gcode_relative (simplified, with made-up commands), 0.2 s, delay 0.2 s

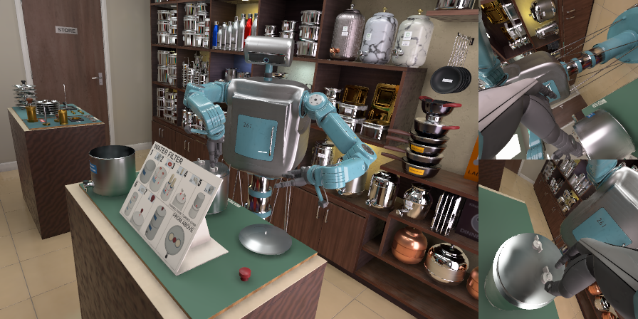R 439 -20 217, 0 2 -100, -95 -30 0, 20, tips 15 22 125, 15 71 125, 7 43 73. L 393 239 195, 14 -92 -37, 99 14 3, 71, tips 16 12 123, 15 -105 124, 6 -44 74. Base. Camera 1392 563 632, -84 -42 -34, -47 88 7

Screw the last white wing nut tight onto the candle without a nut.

T1 G91 G1 X0.3 Y-0.4 Z0.2 A-0.3 B0.0 C25.5 S19.7
T2 G91 G1 X0.0 Y0.0 Z0.0 A0.0 B0.0 C0.0 S71.1
